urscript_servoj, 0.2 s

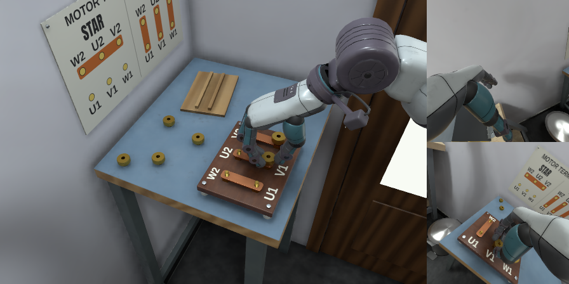R joints 18 35 -7 106 33 -70 7, 639 -345 58, 0 1 -100, 99 16 1, 15, tips 17 40 152, 34 72 153, 9 79 154. L joints 61 19 -27 91 23 -95 26, 825 152 330, 0 0 -100, -100 0 0, 119, tips 21 13 152, 30 -130 154, 6 -130 154. Torso joints 554. Base. Camera 518 105 570, 33 -62 -71, -90 -43 -4
servoj([0.3146, 0.6027, -0.1202, 1.8505, 0.5810, -1.2167, 0.1154]) # right
rq_move(223) # right
set_thumb([0.017, 0.040, 0.152]) # right
set_index([0.034, 0.072, 0.153]) # right
set_middle([0.009, 0.079, 0.154]) # right
servoj([1.0634, 0.3326, -0.4661, 1.5966, 0.4027, -1.6631, 0.4505]) # left
rq_move(0) # left
set_thumb([0.021, 0.013, 0.152]) # left
set_index([0.030, -0.130, 0.154]) # left
set_middle([0.006, -0.130, 0.154]) # left
set_torso([0.554])
set_base([0.000, 0.000, 0.0000])

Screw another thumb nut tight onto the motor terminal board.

servoj([0.3019, 0.5307, -0.1025, 1.8873, 0.3715, -1.2846, 0.3259]) # right
rq_move(255) # right
set_thumb([0.026, 0.072, 0.140]) # right
set_index([0.031, 0.061, 0.149]) # right
set_middle([0.008, 0.060, 0.146]) # right
servoj([1.0632, 0.3318, -0.4675, 1.5949, 0.4015, -1.6625, 0.4506]) # left
set_base([0.000, 0.000, 0.0001])
